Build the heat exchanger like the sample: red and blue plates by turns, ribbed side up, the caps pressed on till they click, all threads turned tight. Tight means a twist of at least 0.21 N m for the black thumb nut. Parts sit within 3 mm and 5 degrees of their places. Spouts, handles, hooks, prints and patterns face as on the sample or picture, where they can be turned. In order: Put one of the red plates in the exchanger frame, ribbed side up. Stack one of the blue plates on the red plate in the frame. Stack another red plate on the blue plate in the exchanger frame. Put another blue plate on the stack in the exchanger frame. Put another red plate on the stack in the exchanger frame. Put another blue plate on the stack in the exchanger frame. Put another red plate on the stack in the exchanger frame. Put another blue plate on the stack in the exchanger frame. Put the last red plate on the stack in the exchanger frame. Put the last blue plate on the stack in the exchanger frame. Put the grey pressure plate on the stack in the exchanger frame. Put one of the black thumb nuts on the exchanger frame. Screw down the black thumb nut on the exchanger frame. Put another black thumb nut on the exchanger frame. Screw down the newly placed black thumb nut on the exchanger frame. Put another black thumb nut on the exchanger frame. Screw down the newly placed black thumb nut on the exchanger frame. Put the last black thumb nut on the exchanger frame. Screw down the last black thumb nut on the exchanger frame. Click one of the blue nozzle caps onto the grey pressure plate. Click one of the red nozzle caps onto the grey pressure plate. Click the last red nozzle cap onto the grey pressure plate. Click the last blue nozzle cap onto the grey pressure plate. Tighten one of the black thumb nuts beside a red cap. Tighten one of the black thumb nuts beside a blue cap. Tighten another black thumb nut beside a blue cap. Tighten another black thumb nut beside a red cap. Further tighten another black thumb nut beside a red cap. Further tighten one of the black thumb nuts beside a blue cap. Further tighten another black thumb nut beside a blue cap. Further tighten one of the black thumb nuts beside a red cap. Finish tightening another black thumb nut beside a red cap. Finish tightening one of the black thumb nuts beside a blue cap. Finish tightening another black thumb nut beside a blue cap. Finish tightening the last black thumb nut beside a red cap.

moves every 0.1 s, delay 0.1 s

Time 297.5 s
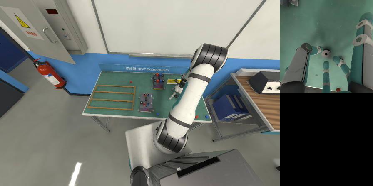C555 R595699385500600500579500438040t500472646i611464631m516523646r483523647l389464631e566554330

R499507499t500501500i502499498m499499500r501498500l498499498
R499504499t500504500m497496500r503496500
R500501499
Rt500504500m497496500r503496500
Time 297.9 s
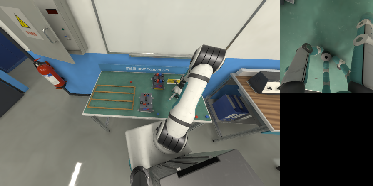C555 R595702385500600500579500438036t500474646i612464630m515521647r485521647l389464631e567557331

Rt500504500m497496500r503496500
Rt500504500m497496500r503496500
Rt500504500m497496500r504496500
Rt500499500m497495500r501499500
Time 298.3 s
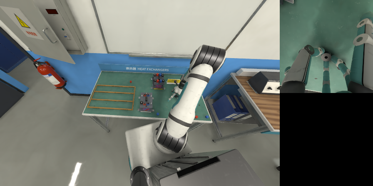C555 R595702385500600500579500438026t500478647i612464630m512517647r487517647l389464631e567557331

Rt500504498i500500499m498497498r503496498l499500499
R499498499t500509495i497501502m495494495r505493495l502501501
R499495499t500511495i494502505l505502504
R500491499i494502505l506502505
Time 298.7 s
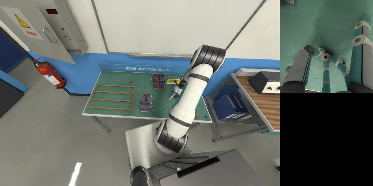C555 R595702385500600500579500438024t500478646i608465634m511515646r489515647l392465633e567556331

R500488498t500509496i495501503m497495497l505501504
R500485499i497501502m497494497r504493496l503501502
R500484499
R500489499
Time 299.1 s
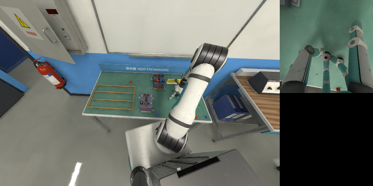C555 R595696385500600501579500438024t500479646i598468641m511516646r489516646l399467639e566554329

Ri502499498l503501502
R500498500l504501503
hold
hold
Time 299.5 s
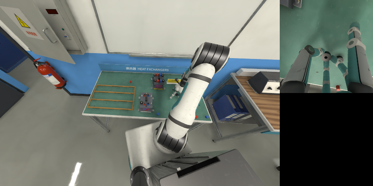C555 R595694385500600500579500438024t500479646i595469643m511516646r489516646l402468641e565552328

Rt500510495m496493497r504492496l498499499
R498496498500498500500
R494491498500496500500m496493496
R484480496500490500500
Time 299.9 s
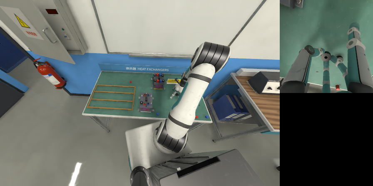C555 R594694384500600500580500440023t500479646i595469643m511515646r488516646l402468642e565552327

R469466493500480500500
R456459491500472500500r505491495
R447462490500467500500t500512494m495492496r506490495
R444474489500464500500r506490494
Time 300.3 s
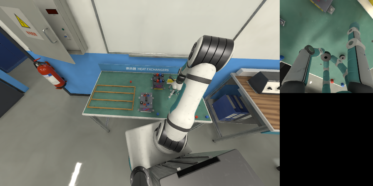C555 R580680382500600501595500469023t500479646i595469643m511515646r488515646l402468642e556543319

R443488489500464501500
R443497489499464501500m495492495
R444499490499463500500
R445499490500464501500
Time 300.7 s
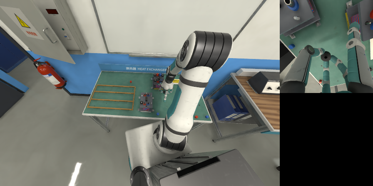C555 R555675378501600500597499523023t500479646i595469643m511515646r488515646l402468642e545536311

R445500489500465501500
R452500490500469501500
R462500493500475501500
R475501495500483501500
